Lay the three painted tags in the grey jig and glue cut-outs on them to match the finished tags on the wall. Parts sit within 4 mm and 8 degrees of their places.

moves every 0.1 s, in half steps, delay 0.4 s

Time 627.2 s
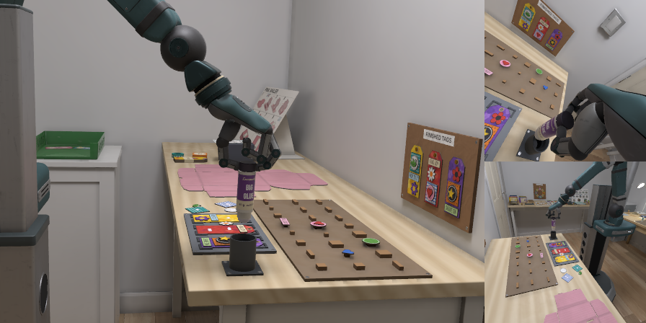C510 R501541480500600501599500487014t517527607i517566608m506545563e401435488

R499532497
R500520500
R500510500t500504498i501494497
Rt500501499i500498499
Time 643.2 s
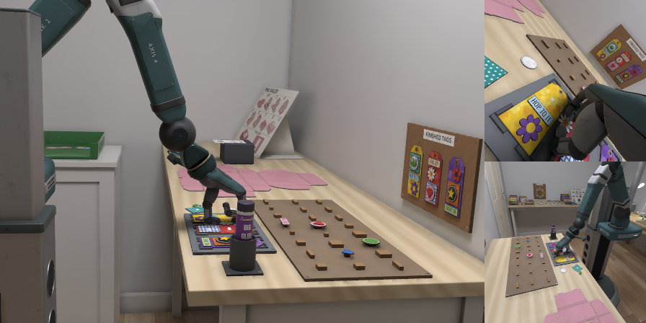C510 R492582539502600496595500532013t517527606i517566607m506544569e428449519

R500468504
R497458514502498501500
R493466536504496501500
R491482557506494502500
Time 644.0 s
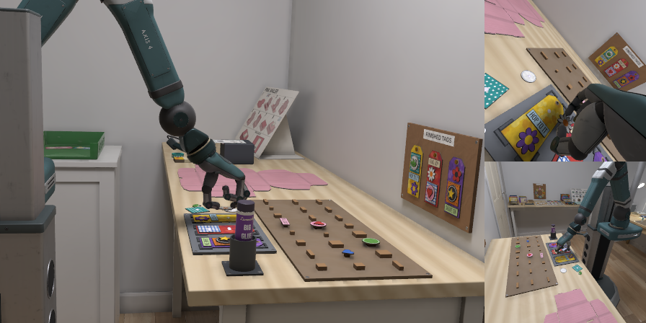C510 R491574545501600498594500534013t517527606i517566608m506544567e422445519

hold
hold
B499500500
B490500500
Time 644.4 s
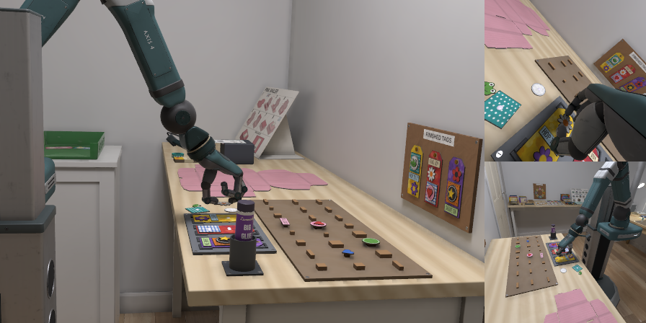C510 R489574553500600500593500536013t517527606i517566608m506544567e421445522

B475500500
B461500500
B455500500
B459500500
B472500500
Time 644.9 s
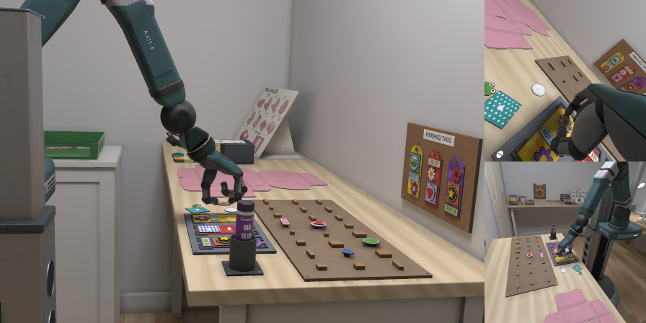C510 R489574552500600500593500536013t517527606i517566608m506544567e422446521

B488500500
hold
hold
hold
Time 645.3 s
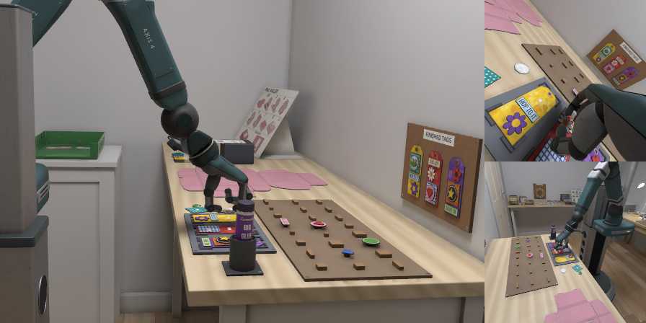C510 R492574534500600501593500536013t517527606i517566608m506544567e424446503

hold
hold
R500502500
R500514500
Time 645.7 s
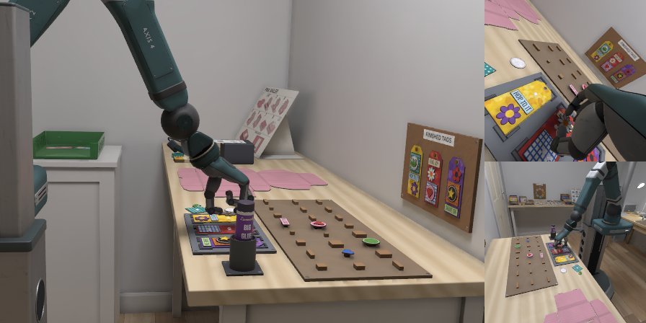C510 R493574531500600500593500536013t517527606i517566608m506544567e425446500

R499528502
R501528503
R502520501
R500512500
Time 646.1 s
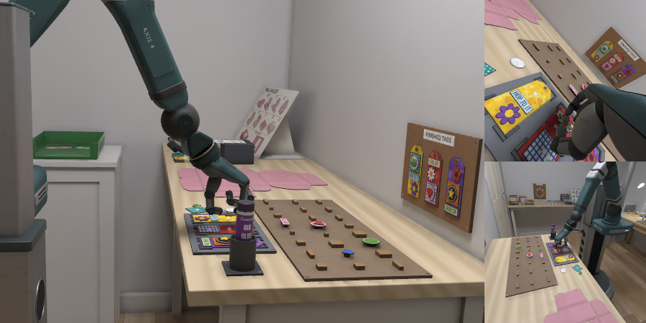C510 R493574531500600500593500536013t517527606i517566608m506544567e425446500

R500508500t500501500
R500504500i500499500
Rt500499500i500501500
Rt500496501i500504500
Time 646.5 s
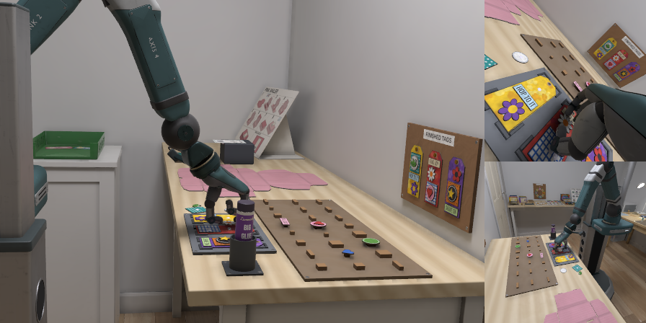C510 R493579531500600501593500536013t517527606i517566608m506544567e429449502

Rt499495500i499505500
Rm500499503
Rm500499505
Ri500501500m500500505
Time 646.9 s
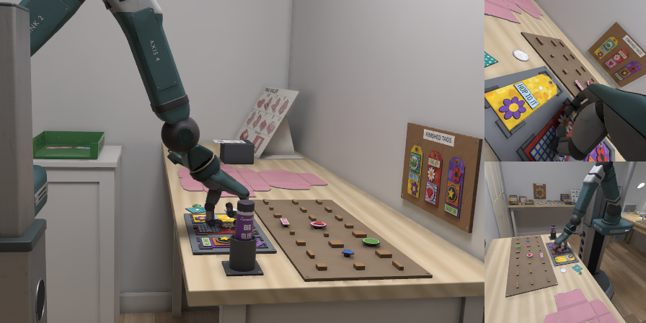C510 R493580531500600501593500536013t517527607i517566608m506544567e430449502

Rm500500504
Rm500500503
hold
hold
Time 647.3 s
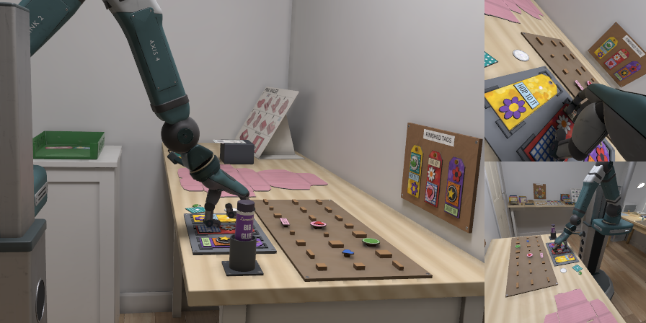C510 R493580531500600501593500536020t516522607i517571608m506543569e430449502

R500492500
R500484500t500496500i500505500
R508470501
R520460503t500496500
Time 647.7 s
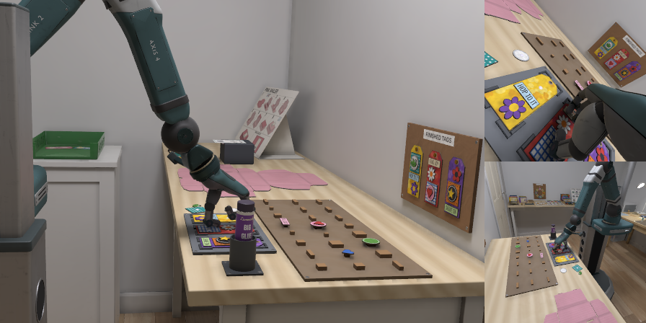C510 R493580531500600501593500536020t516522607i517572608m506543574e430449502

R548470508500502500500
R577486512500504500500
R598498513500504500500
R604500514500504500500
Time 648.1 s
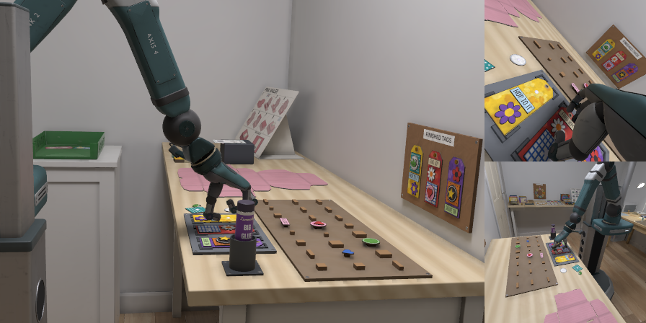C510 R494575532500600501593500536026t516519607i517576608m506543574e427447501

R604500514
R603502515501502498500
R599502514501502498500
R592502511501502498500
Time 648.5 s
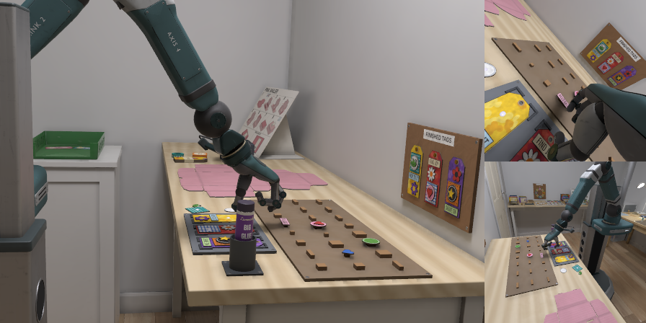C510 R512573534499600500594500533028t516517607i517576608m506543574e432450502

R572502508501502498500
R551500506
R525500503
R506500500
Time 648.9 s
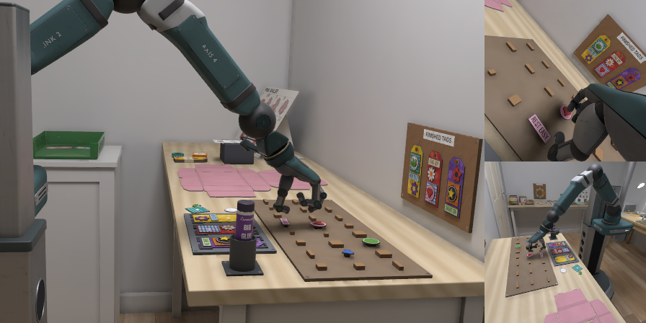C510 R533573538499600500595501531028t516517607i517577608m506543574e443461504

R500500500
hold
R500502500
R499516502
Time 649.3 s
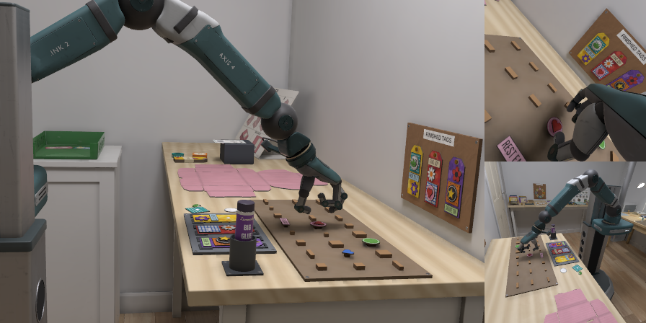C510 R543573539500600500595500531028t516517607i517577608m506543574e449468505

R499528502
R500528500
R498522499
R498514499
R500510500
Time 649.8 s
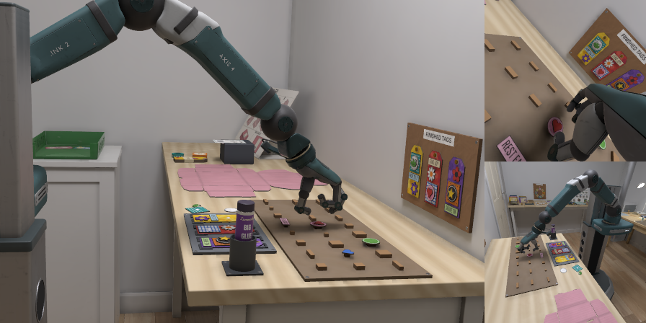C510 R543575539500600500595500531028t516517607i517577608m506543574e449469505

hold
hold
Rt500505500i500495500
hold
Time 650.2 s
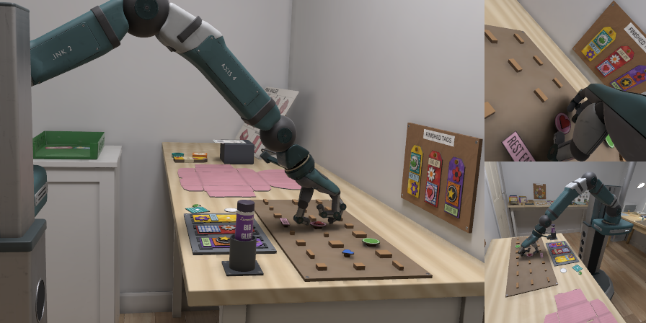C510 R542580539500600500595500531028t516517607i517577608m506543574e451471506

Ri500495500
Rt500502500i500495500
hold
Rt500501500
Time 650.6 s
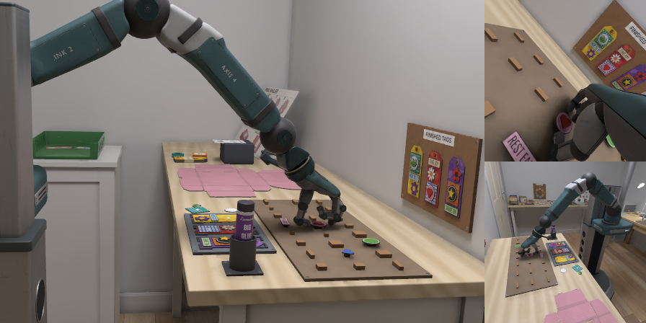C510 R543580539500600500595500531026t516518607i517576608m506543574e451472506

Rt500499499i500499499
Rt500500499i500498499m500500497
hold
Rt501503500i501497500m500500497
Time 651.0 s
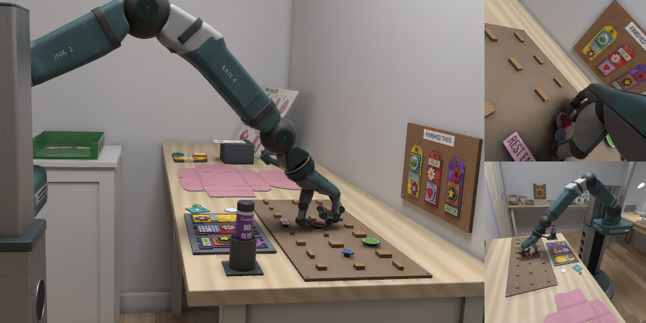C510 R543580539500600500595500531019t516522607i517569608m506543574e451472506

Rm500500497
Ri500497499m500500497
Rm500500497
R500500500m500500497
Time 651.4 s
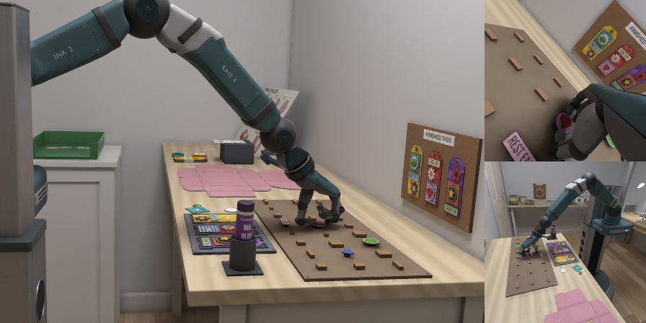C510 R543580539500600500595500531019t516521606i517568607m506544572e451472506

R500494500
R500486500
R495470496
R485460490500502500500
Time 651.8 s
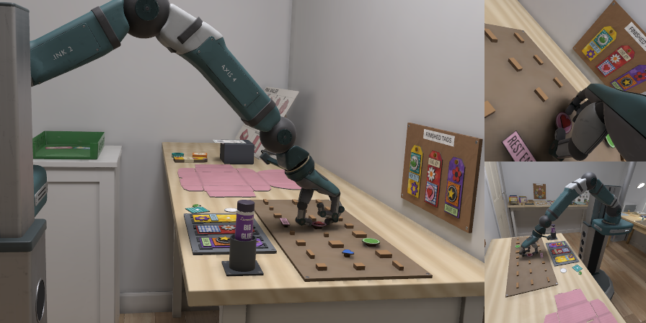C510 R543580539500600500595500531018t517523607i517569608m506544568e451472506

R463470473
R442484457500504500500
R429494445500506500500
R422500441500506500500
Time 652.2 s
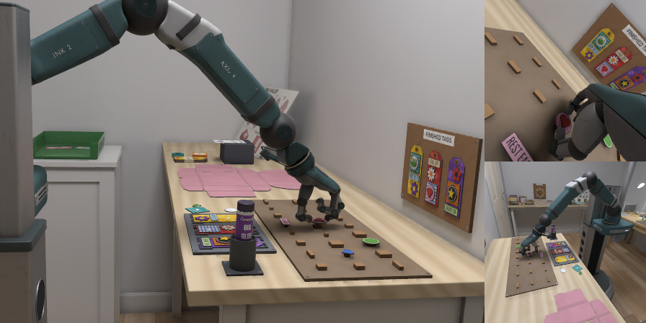C510 R542577539500600500595500531018t517523607i517569608m506544566e450469505

R420504440499508502500
R420504440499508502500
R421502438499508502500
R421502438499508502500
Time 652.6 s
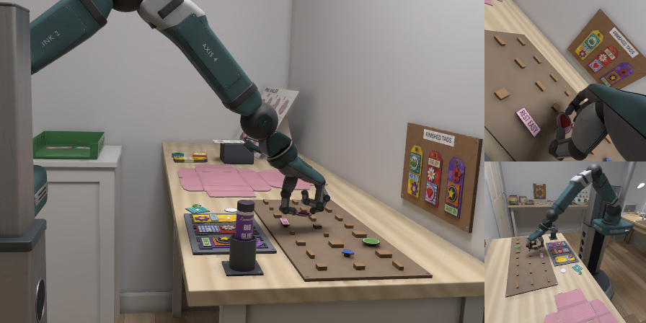C510 R531572530501600500596499528018t517523607i517569608m506544566e442459501

R421502438499510502500
R422504441499510502500t499501499i501496499
R426504442500510500500
R432502447500510500500
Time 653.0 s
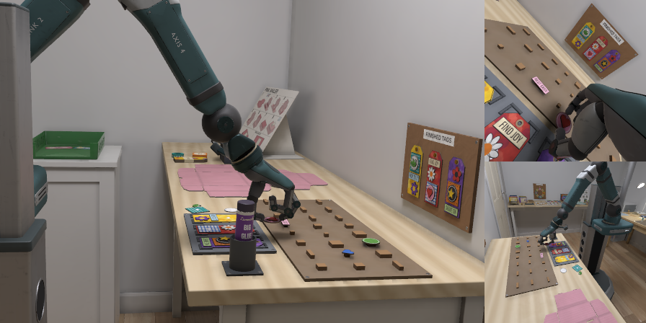C510 R513573517501600500598499522018t517523607i517569608m506544566e433450495

R447502459499508502500
R464502469499506502500
R483500483
hold
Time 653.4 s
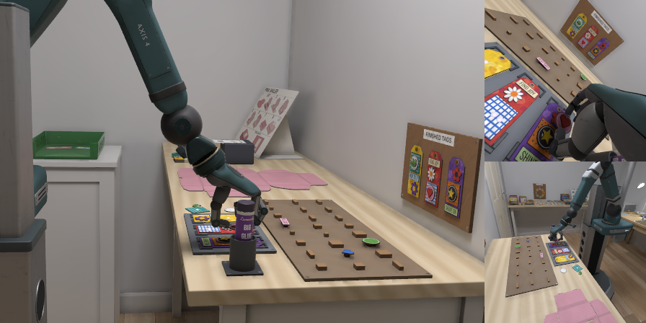C510 R496574505501600500599499515018t517523607i517569608m506544566e425444490

hold
hold
hold
B501500500
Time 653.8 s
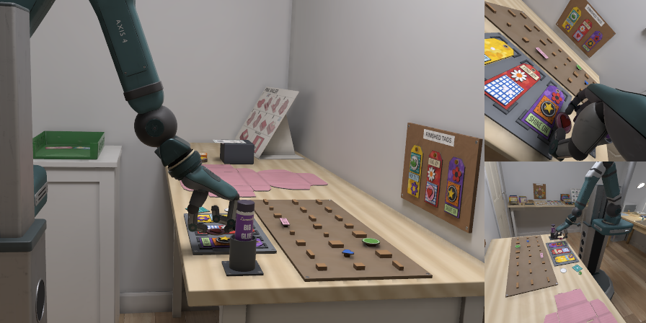C510 R488574498501600500600499510018t517523607i517569608m506544566e421442488

B509500500
B524500500
B539500500
B548500500
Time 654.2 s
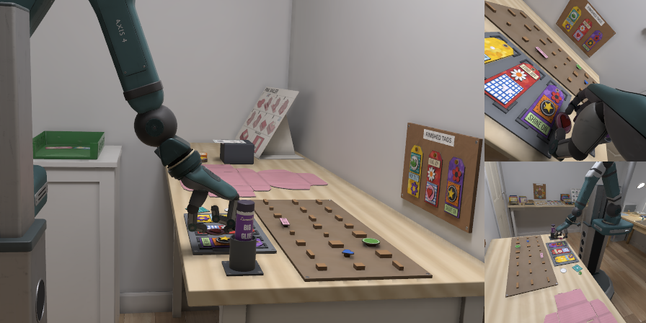C510 R488574498500600500600500510018t517523607i517569608m506544566e421442488

B549500500
B544500499
B532500499
B515500500
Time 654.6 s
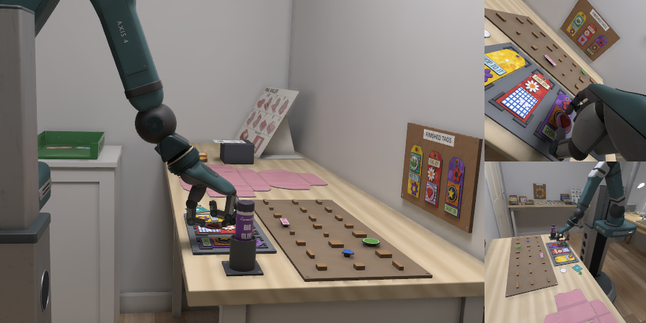C510 R486574510500600500599500510018t517523607i517569608m506544566e419442497

hold
hold
hold
hold
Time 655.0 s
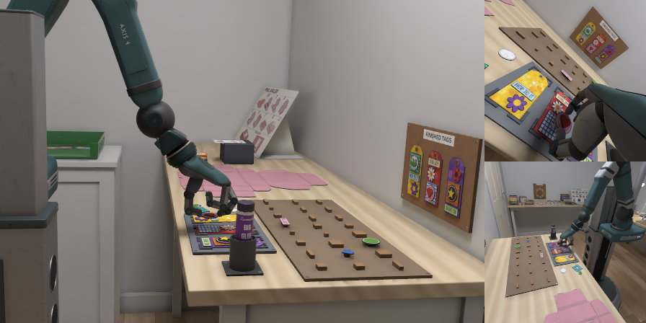C510 R483574527500600500600500510018t517523607i517569608m506544566e417442515

hold
hold
hold
R499514504500498500500
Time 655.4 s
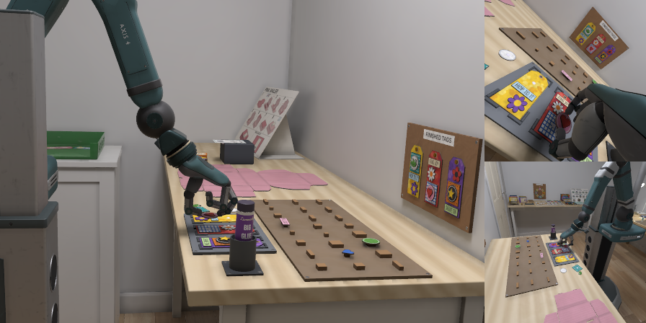C510 R483574526500600500600500510018t517523607i517569608m506544566e417442516

R500526506
R500526506500498500500
R499518502
R500512500
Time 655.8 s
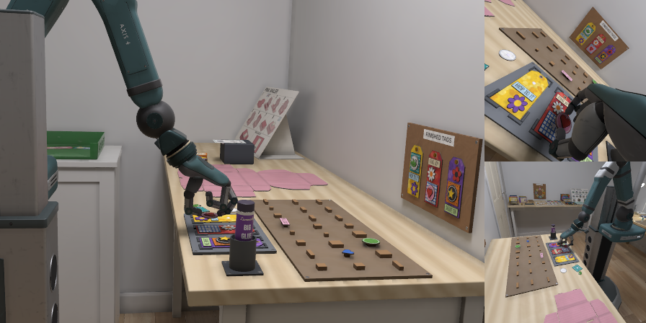C510 R483574526500600500599500510018t517523607i517569608m506544566e417442516

R500510500i500497499
Rt500501500i500499500
Rt500499500i500501500
Rt500496501i500503500
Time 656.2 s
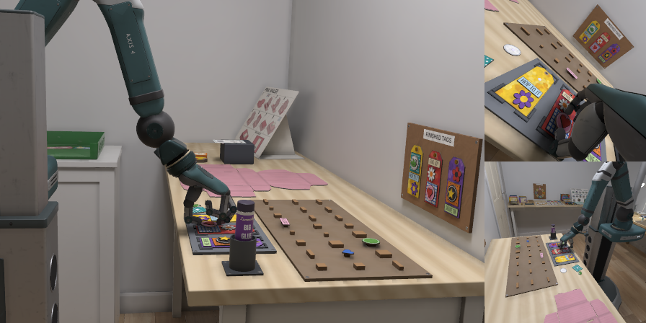C510 R483579527500600500599500511018t517523607i517569608m506544566e421444517

Rt498494501i499506500
Rt499496500i499507500m500500504
Ri499504499m500500506
Rm500500506
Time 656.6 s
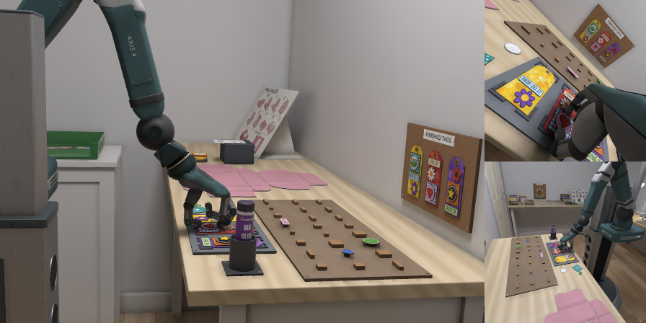C510 R483580527500600500599500511019t517523607i517569608m506544566e423445517

Rm500500504
hold
hold
R500492500m500500501
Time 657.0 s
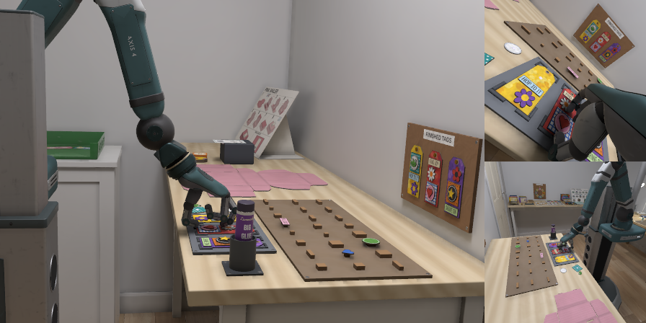C510 R483580527500600500599500511027t516518607i516576608m506543571e423445517

R500482500
R501470498
R503458493500502500500
R510444480500506500500
R515434465500510500500
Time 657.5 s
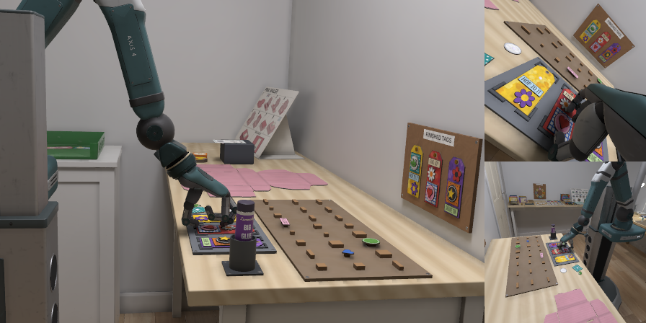C510 R483579527500600500599500511027t516518607i516576607m506543574e422445517

R523430451500512500500
R526434442500516500500
R531438435500518500500
R531446430499516502500
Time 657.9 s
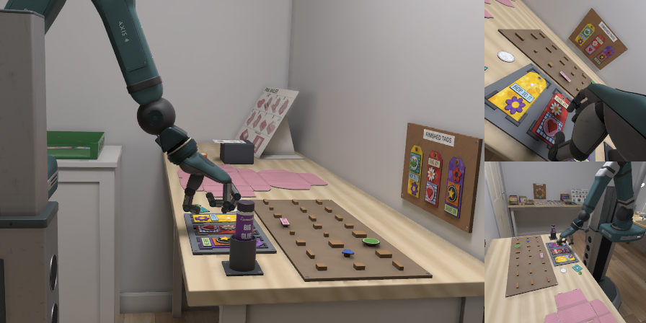C510 R484570525500600500600500509027t516518607i516576607m506543574e413440515

R531462430499516502500
R530476432500516500500
R524490443500512500500
R518496458498508499500
